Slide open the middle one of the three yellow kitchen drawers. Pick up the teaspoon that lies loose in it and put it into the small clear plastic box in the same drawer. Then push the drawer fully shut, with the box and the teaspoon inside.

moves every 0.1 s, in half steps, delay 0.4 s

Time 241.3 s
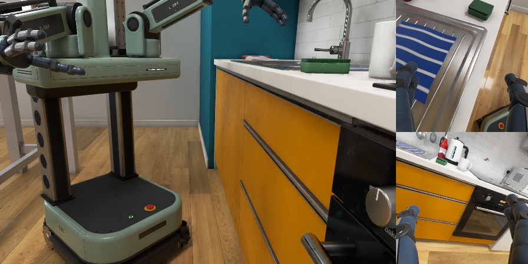C515 R430502401599507485489458410126t500425646i512574647m488574647e374492434 L556472507530573439408504461126t500575645i512426647m488426647e516437552

R500498500
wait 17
R504500501t500501500i500499500m500499500 L500498500t500499500i500501500m500501500
R525506501492498500500t500512500i500488500m500488500 L494502494501496504500t500488500i500512500m500512500
R551512501484496501500 L486506488502492508500i500512500m500512500
R580518501475494501500t500511499i500489499m500489499 L478512482503490511500t500489500i500511500m500511500
R599522502470492503500t500507499i500490499m500490499 L472516477504486513500t500493499i500511499m500511499
R616526503465492502500t500506500i500489500m500489500 L464522471505482515500t500494500i500511500m500511500
R624526502463492503500t500506500i500488500m500488500 L458526465508480519500t500494500i500511500m500511500
R626528504461492501500t500506500i500488498m500488498 L452528460508478520500t500494500i500512498m500512498
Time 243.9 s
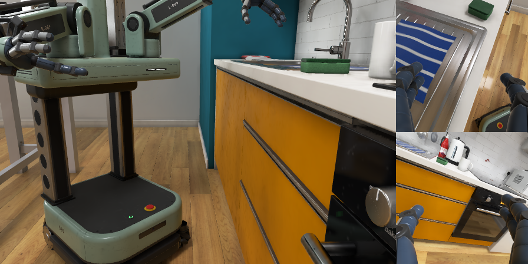C515 R435503401599506486491453412109t500436646i512562647m488562647e379493433 L555472506529574440409502458110t500564646i512437647m488437647e515437550

R629528505459492502500t500507500i500488494m500488494 L450530459508476520500t500493500i500511496m500511496
R629528505459492502500t500508500i500487488m500487488 L450530459508474520500t500492500i500506499m500506499
R631528504461492501500t500509499i500487486m500487486 L450530459508472520500t500491500i500503498m500503498
R630530502460492500500t500509496i500489490m500489490 L450530459508472520500t500491497
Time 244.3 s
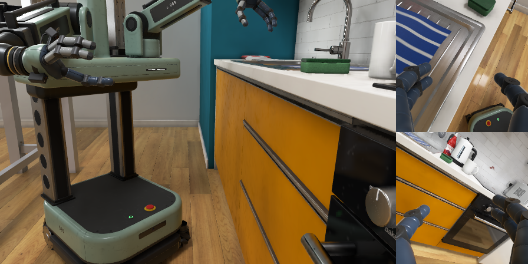C515 R454507401599505490495437423089t500444646i512550647m488550647e394497431 L548476501528579445414495449090t500557646i512450647m488450647e510439543

R630530502460492500500t500509492i500490495m500490495 L450530459508474519500t500500499i500504498m500504498
R628530503458492500500t500510489i500490499m500490499 L448530459510474518500t500492500i500509498m500509498
R629528505458492500500t500512488i500494500m500494500 L449530461510474518500t500497500i500501500m500501500
R629528505460492498500t500510492i500495500m500495500 L449530461509472516500t500489499i500504500m500504500
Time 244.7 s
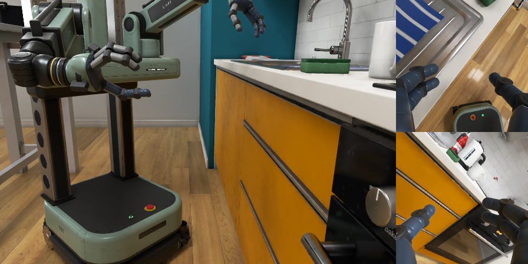C515 R476512402600504494499420439062t500453645i512532633m488532633e411502428 L540482494526585454424488436072t500547646i512458644m488458644e504440534

R631528504460492498500t500508495i500495499m500495499 L449530461509472516500t500501497i500495501m500495501
R630530502460494498500t500506499i500496500m500496500 L451528463508474514500t500499500i500499500m500499500
R628528503460494498500t500505500i500497500m500497500 L455526463508476514500t500504498i500496500m500496500
R618526504463494496500t500503500i500500499m500500499 L464522469507480510500m500497500
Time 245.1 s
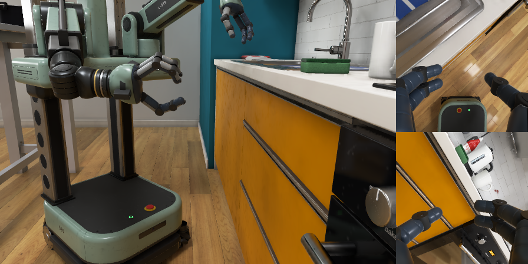C515 R498517403600503498502408460038t500467632i512523631m488523631e429508425 L531487488523589462436485424060t500541645i512463642m488463642e499442525

R606522504468494497500t500505498i500498499m500498499 L470518476505484509500
R587518503472496498500t500505500i500499500m500499500 L476514482504486507500
R570514502479496498500t500503499i500498500m500498500 L481510487504488505500i500499500
R544508501485498500500t500505498i500495498m500495498 L487506491
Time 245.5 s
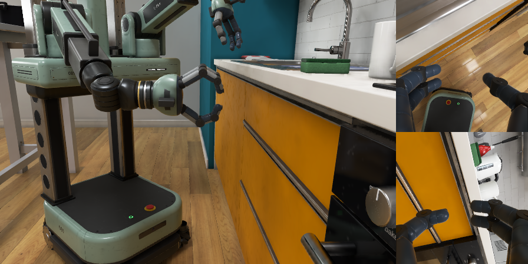C515 R520522403600501502501402483027t500475630i512518631m488518631e448514421 L523492482521593470450484415062t500540643i512461643m488461643e494444517

Rt500501500i500499500m500499500
Rt500501501i500502501m500502501 L498500499
hold
hold
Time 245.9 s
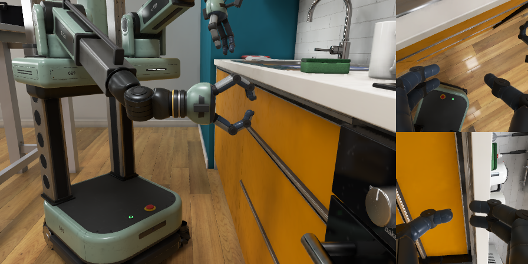C515 R534526404600500505500400498021t500479629i512517630m488517630e459517419 L519495479520594474458485411065t500542642i512460643m488459643e492445513

hold
hold
hold
R500496500
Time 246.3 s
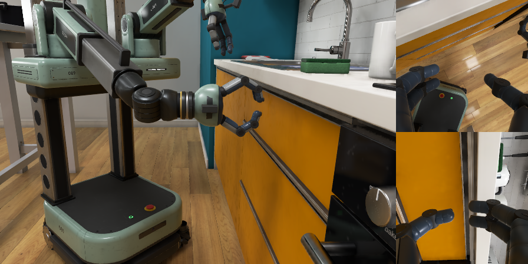C515 R536526404600501505501400500020t500481629i512518631m488518631e460517419 L519495478520595475458485410065t500542642i512459643m488459643e492445513

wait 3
R500500500
R500506500e500510500 L500504500e502506499
R500518500e500522500 L500516500e502518499
R500532500e500536500 L500532500e502534499
R500546500e500548500 L500546500e502548499
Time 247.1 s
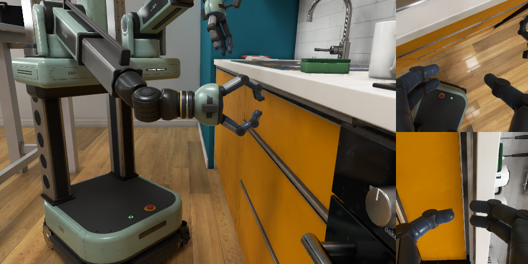C515 R536526404600501505501400500020t500481629i512518631m488518631e460517419 L519495478520595475458485410065t500542642i512459643m488459643e492445513

R501558502e500560500 L500560500e500558500
R501568502e500568500 L500568500e500566500
R500564500e500566500 L500564500e500564500
R500558500e500560500 L500558500e500558500
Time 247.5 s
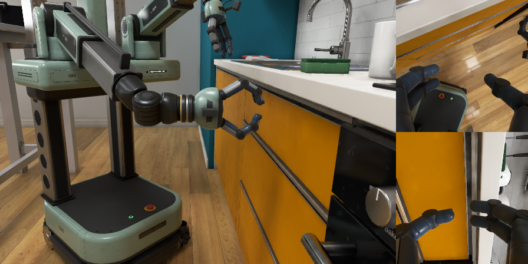C515 R536530404600500505501400500020t500481629i512518631m488518631e460522419 L519499478520595475458485410065t500542642i512459643m488459643e492450512

R500550500e500554500 L500550500e502552499
R500552500e500554500 L500552500e502554501
R500552500e500556500 L500552500e502554499
R500554500e500558500 L500554500e502556499
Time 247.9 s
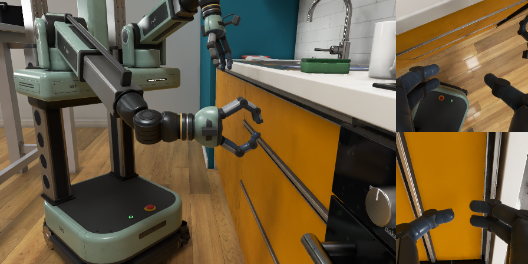C515 R536541404600500505500400500020t500481629i512518631m488518631e460532419 L519510478520595475458485410065t500542642i512459643m488459643e492461512

R500556500e500560500 L500556500e500558500
R500556500e500560500 L500558500e500558500
R500556500e500558500 L501556502e502558499
R500548500e500552500 L501548502e502550499
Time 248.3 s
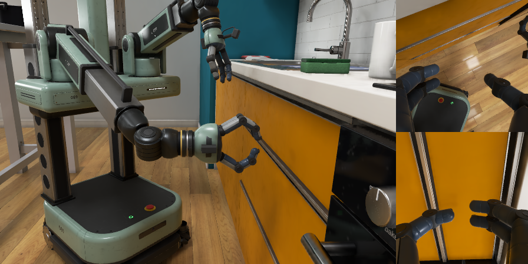C515 R536550404600500505500400500020t500481629i512518631m488518631e460541419 L519519478520595475458485410065t500542642i512459643m488459643e492470512

R500542500e500546500 L500540500e502544499
R500530500e498536501 L500530500e502534499
hold
hold
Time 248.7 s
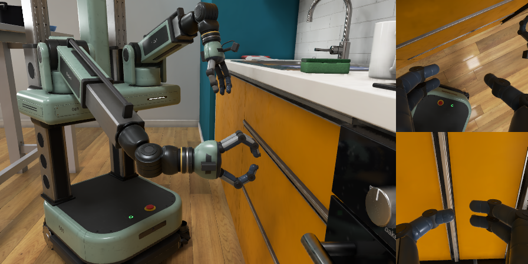C515 R536559404600500505500400500020t500481629i512518631m488518631e460551419 L519529478520595475458485410065t500542642i512459643m488459643e492479513

hold
R501502502
hold
hold
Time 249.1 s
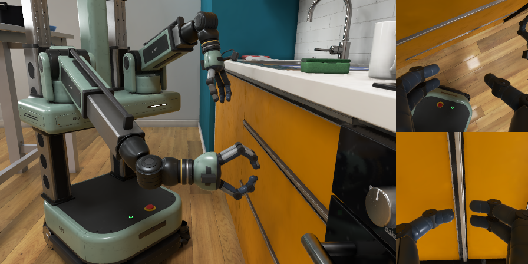C515 R536564404600500505500400500020t500481629i512518631m488518631e460555419 L519533478520595474458485410065t500542642i512459643m488459643e492483512

hold
R519498501 L500500500
R540498500499500498500
R563498502
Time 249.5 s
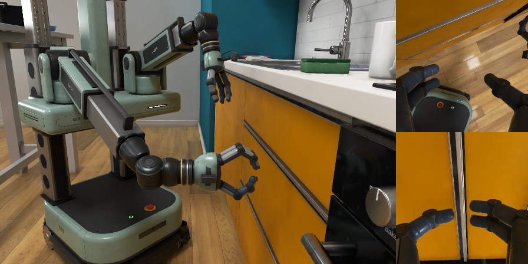C515 R536564404600500505500400500020t500481629i512518631m488518631e460555419 L519534478520595475458485410065t500542642i512459643m488459643e492484512

R573500501
R570500502
R555500502
R532498501
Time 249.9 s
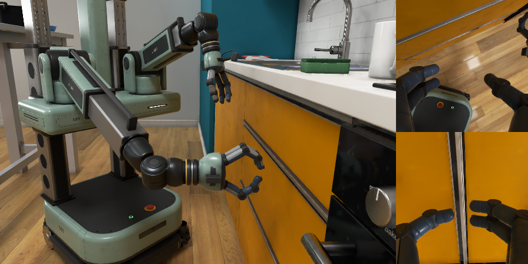C515 R541564404600500505500400500020t500481629i512518631m488518631e465556419 L519534478520595475458485410065t500542642i512459643m488459643e492484512

hold
hold
hold
R502500499
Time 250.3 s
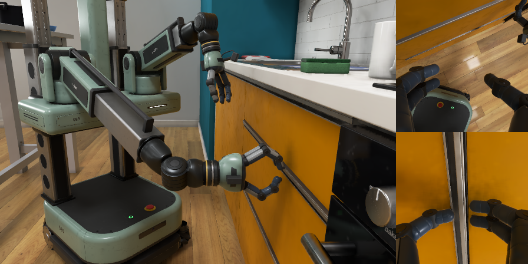C515 R551565404600500505500400500020t500481629i512518631m488518631e474556418 L519534478520595475458485410065t500542642i512459643m488459643e492484512

R504500501
R511500501
R513498500
R515498500
R515498500
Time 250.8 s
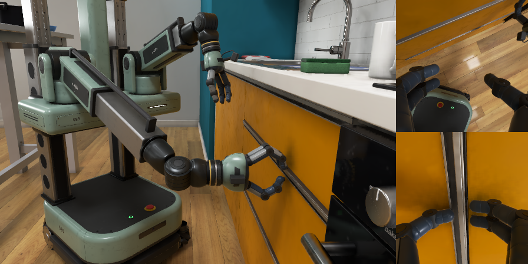C515 R552565404600500505500400500020t500481629i512518631m488518631e475556418 L519534478520595475458485410065t500542642i512459643m488459643e492484512

R515498502
R500498500
R498498501
hold
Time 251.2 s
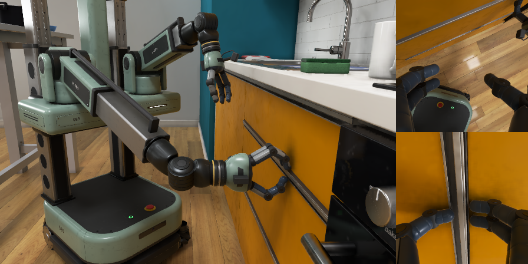C515 R554565404600500505500400500020t500481629i512518631m488518631e476556418 L519534478520595475458485410065t500542642i512459643m488459643e492484512

hold
Rt500499501
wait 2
R498498501
R496498501t500505501i500495500m500495500
Rt500505500
R496498501t500505500i500495500m500495500
Rt500504500i500495500m500495500
Rt500503500i500495500m500495500
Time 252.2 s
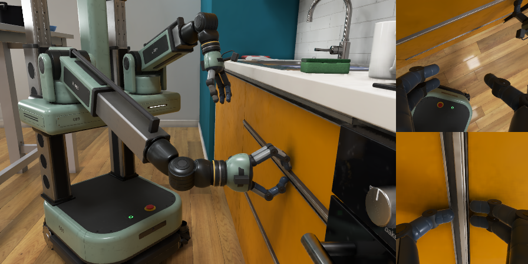C515 R553565404600500505500400500020t500481630i512518631m488518631e476556418 L519534478520595475458485410065t500542642i512459643m488459643e492484512

Rt500503500i500495500m500495500
Rt500504500i500499500m500499500
Rt500501498i500498498m500498498
Rt500502497i500497498m500497498
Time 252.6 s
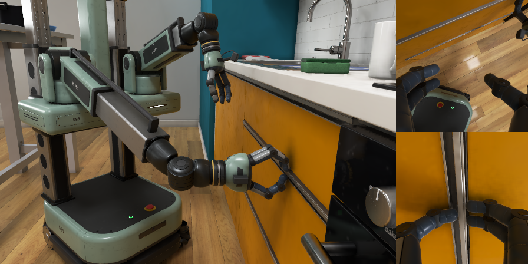C515 R553565404600500505500400500008t500487630i512512631m488512631e476556418 L519534478520595475458485410065t500542642i512459643m488459643e492484512

Rt500503497i500495498m500495498
R500500500
Rt500504498
R498500499t500505498i500495498m500495498
Rt500506497
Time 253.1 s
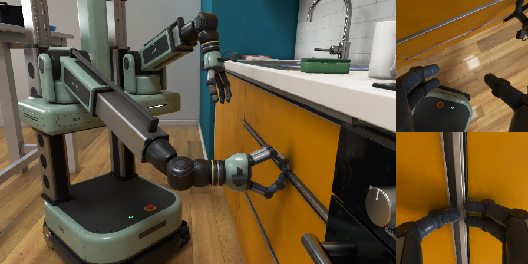C515 R553564404600500505500400500005t500488630i512510631m488510631e476556418 L519534478520595475458485410065t500542642i512459643m488459643e492484512

Ri500494497m500494497
hold
Rt500507495i500493496m500493496
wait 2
R489500499t500508494i500492495m500492495
R477500499
R460500498
R444500496t500510494i500490495m500490495
R430500496
R417500496
R400500495t500511492i500489493m500489493
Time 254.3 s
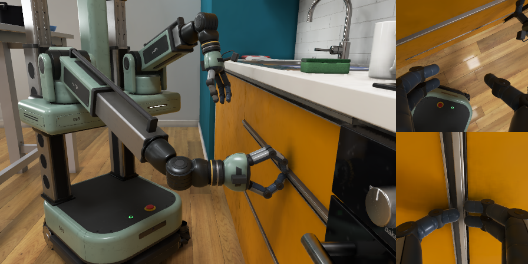C515 R551564404600500505500400500005t500488630i512510631m488510631e473556418 L519534478520595475458485410065t500542642i512459643m488459643e492484512

R388500494
R377500493t500512491i500488492m500488492
R372500493
R369500494
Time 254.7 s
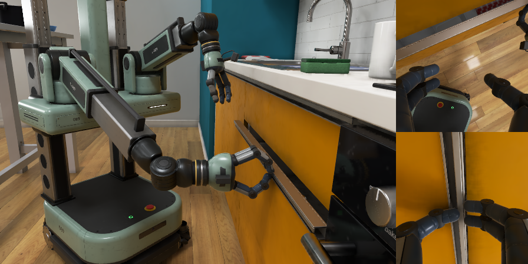C515 R540564403600500505500400500005t500488631i512510632m488510632e462556418 L519534478520595475458485410065t500542642i512459643m488459643e492484512

R369500494t500513490i500487491m500487491
R367500494
R369500494t500514489
R369500494
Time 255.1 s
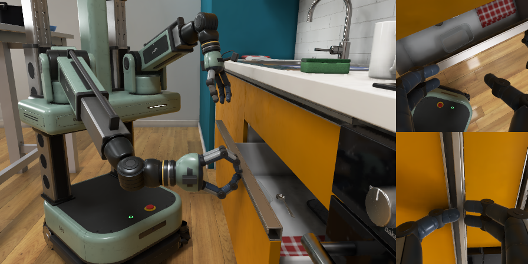C515 R520564402600500505500400500005t500488631i512510632m488510632e444555419 L519534478520595475458485410065t500542642i512459643m488459643e492484512

R369500494t500515488i500486490m500486490
R371500495
R377500493
R388500494
